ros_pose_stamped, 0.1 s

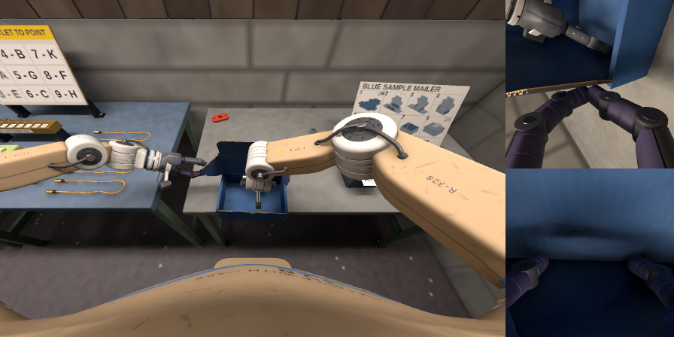R 433 -18 818, 45 -1 -89, 4 100 1, 73, tips 0 -46 146, 0 43 146. L 418 157 938, 16 -83 -53, -9 52 -85, 0, tips 0 5 146, 0 -6 146. Base. Head 0 54. Camera 87 4 1412, 58 0 -81, 0 -100 0
right_pose: {position: {x: 0.4334, y: -0.0180, z: 0.8182}, orientation: {x: 0.022, y: 0.973, z: -0.002, w: 0.232}}
right_gripper: {position: 0.0727}
right_thumb: {thumb_x: 0.0000, thumb_y: -0.0461, thumb_z: 0.1459}
right_index: {index_x: 0.0000, index_y: 0.0431, index_z: 0.1462}
left_pose: {position: {x: 0.4181, y: 0.1567, z: 0.9382}, orientation: {x: -0.079, y: 0.872, z: -0.481, w: 0.048}}
left_gripper: {position: 0.0000}
left_thumb: {thumb_x: 0.0000, thumb_y: 0.0046, thumb_z: 0.1459}
left_index: {index_x: 0.0000, index_y: -0.0057, index_z: 0.1463}
base: {forward: 0.0000, left: 0.0000, turn_left: 0.000}
head: {pan: -0.001, tilt: 0.948}

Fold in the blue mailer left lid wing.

right_pose: {position: {x: 0.4329, y: -0.0216, z: 0.8039}, orientation: {x: 0.020, y: 0.974, z: -0.004, w: 0.225}}
right_gripper: {position: 0.0721}
right_thumb: {thumb_x: 0.0000, thumb_y: -0.0428, thumb_z: 0.1477}
right_index: {index_x: 0.0000, index_y: 0.0459, index_z: 0.1483}
left_pose: {position: {x: 0.3991, y: 0.1339, z: 0.9385}, orientation: {x: -0.147, y: 0.852, z: -0.496, w: 0.088}}
left_thumb: {thumb_x: 0.0000, thumb_y: -0.0248, thumb_z: 0.1252}
left_index: {index_x: 0.0000, index_y: 0.0355, index_z: 0.1137}
base: {forward: 0.0000, left: 0.0001, turn_left: 0.000}
